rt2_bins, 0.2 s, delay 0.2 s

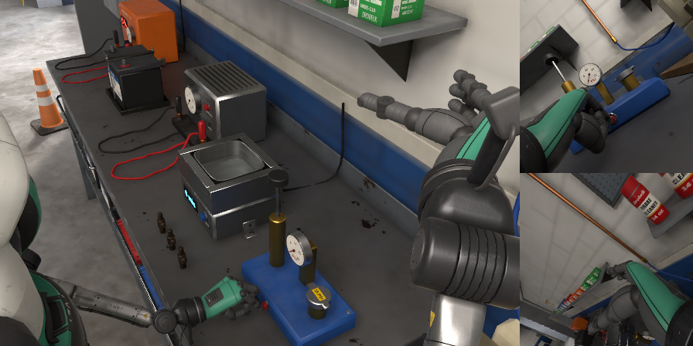R 484 -164 1598, 9 99 6, 100 -9 -1, 96, tips 15 -12 123, 21 106 124, 4 106 125, -13 107 122, -28 104 102. L 480 183 914, 79 -8 -61, -61 5 -79, 0, tips 21 -44 80, 18 -45 123, 6 -43 74, -10 -40 66, -22 -39 60. Camera 121 -490 1814, 39 72 -57, 88 -48 -1

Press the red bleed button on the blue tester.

0 128 128 128 128 128 128 0 128 128 128 128 128 128 128 128 128 128 128 128 128 128 128 109 128 150 128 135 128 255 128 128 128 129 131 128 128 128 128 128 128 128 128 128 128
